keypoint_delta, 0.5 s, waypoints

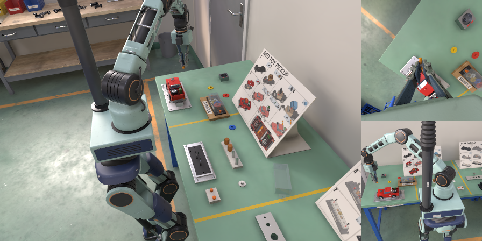R -41 704 1361, 1 100 0, 93 -1 -36, 9. Base. Camera 835, -6 63 77, 100 9 0

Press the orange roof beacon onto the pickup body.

R471474447515499506483500492
